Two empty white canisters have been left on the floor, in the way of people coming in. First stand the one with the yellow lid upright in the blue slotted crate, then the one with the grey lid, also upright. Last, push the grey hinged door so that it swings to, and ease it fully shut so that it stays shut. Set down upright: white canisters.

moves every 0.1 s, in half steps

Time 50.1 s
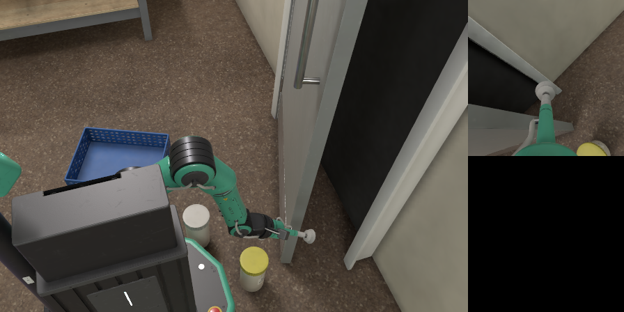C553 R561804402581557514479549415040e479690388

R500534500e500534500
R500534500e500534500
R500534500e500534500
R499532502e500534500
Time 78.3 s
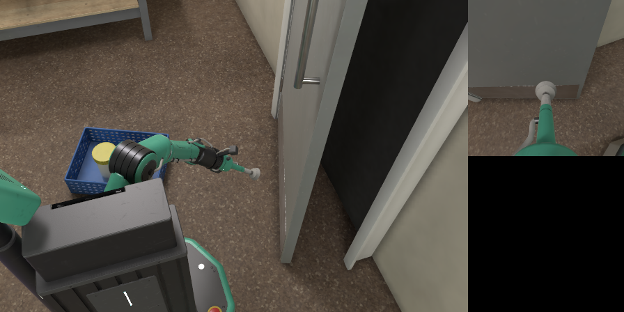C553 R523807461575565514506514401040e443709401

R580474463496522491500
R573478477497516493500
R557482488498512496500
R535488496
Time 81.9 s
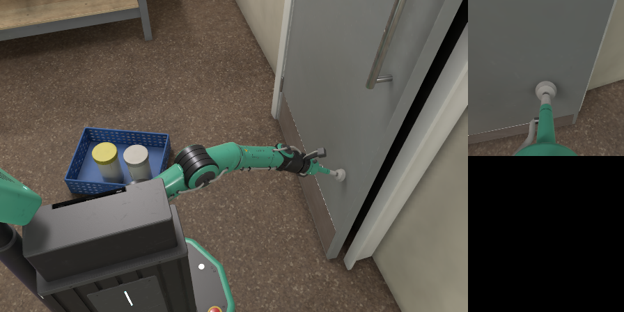C553 R592802458581557516511512401040e478724409

R535496508501492498500
R528498508501494498500
R522498507501496498500
R518496504501496498500
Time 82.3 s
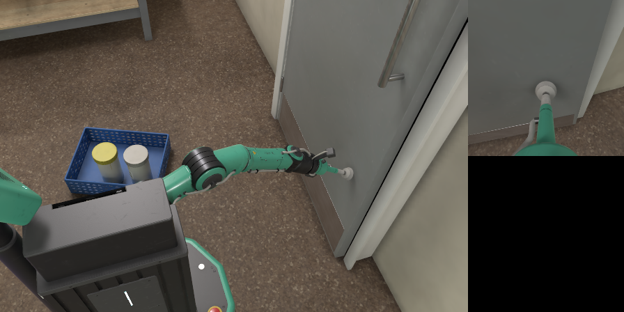C553 R599802460580556520516512402040e483727410

R517498503501496498500
R514498504
R511498505501498498500
R511498505
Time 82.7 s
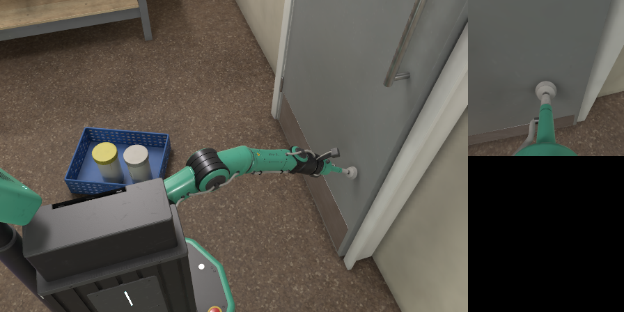C553 R602802460580555522518513402040e485728410

R512498503500496500500
R512496503
R512498503501498498500
R511498505499498497500
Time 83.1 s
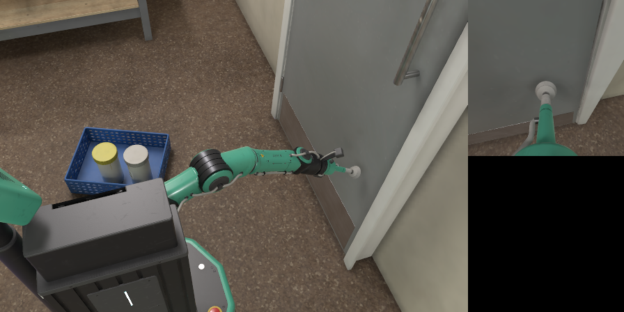C553 R605802461580555524520513403040e487729410

R511498505498496499500
R511496505
R512498503500498500500
R511498505501498498500
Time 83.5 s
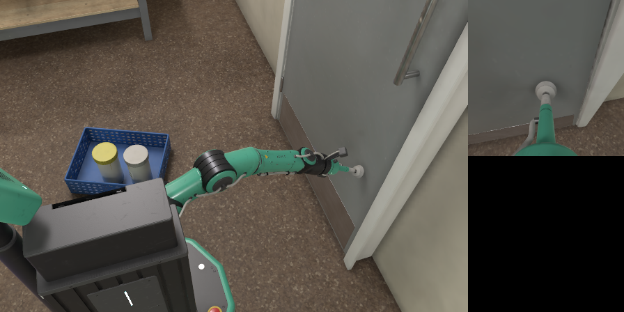C553 R608802462580555525522512403040e489730411

R510498504501498498500
hold
hold
R500498500
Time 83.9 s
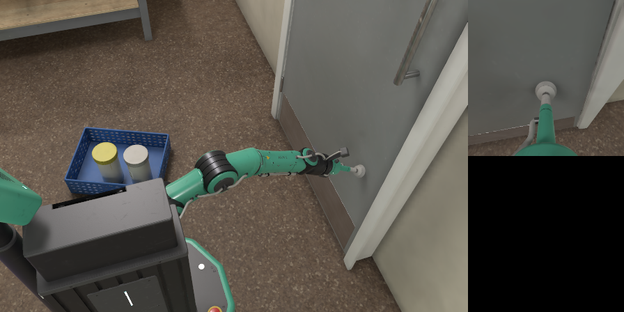C553 R609802462580555526523512403040e490731411

hold
hold
R484490495
R465480488
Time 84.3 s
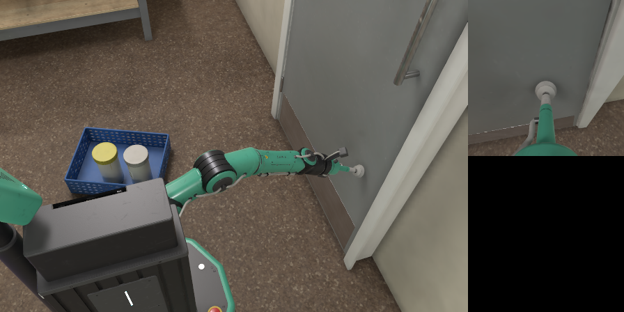C553 R607801461580555526523512403040e489730410

R445468482
R429464477
R426460475
R429464475
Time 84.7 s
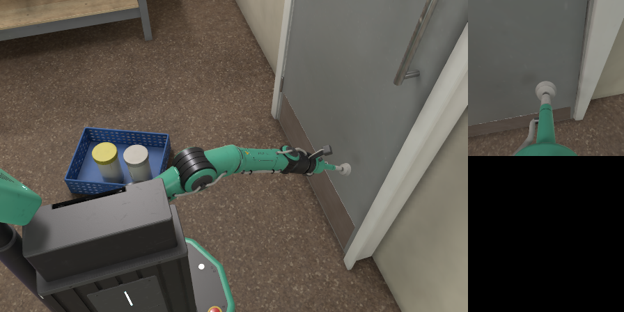C553 R592792457580554526523513403040e477721405

R446474481
R464484487
R483494494
R494498499
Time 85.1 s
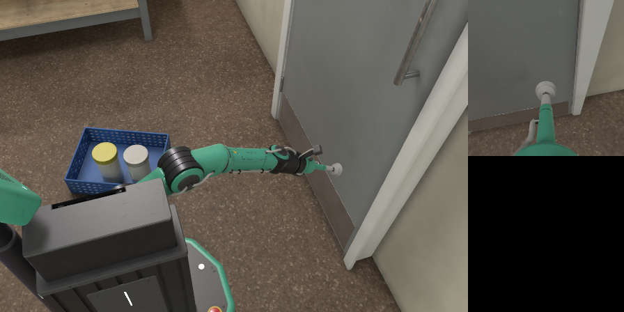C553 R586789454580554526523512403040e470716402

hold
hold
hold
hold
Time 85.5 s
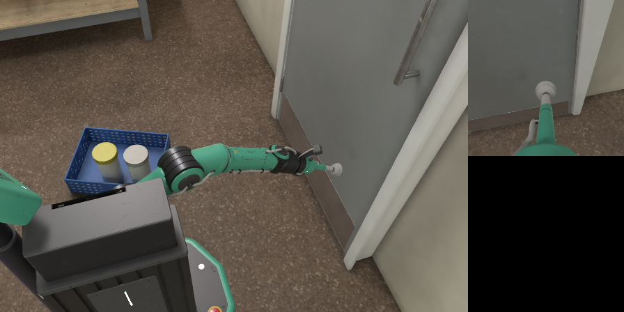C553 R586789455580555526523512403040e470715402

hold
hold
hold
hold
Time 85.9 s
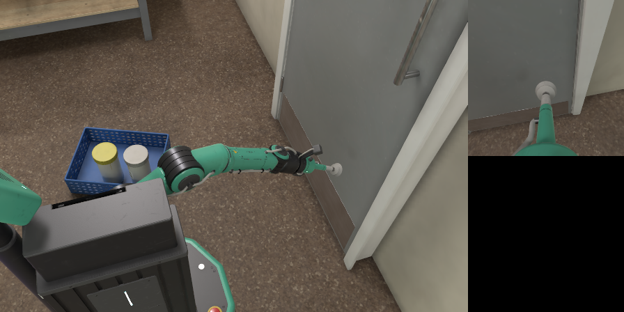C553 R586789455580555526523512403040e470715402

done
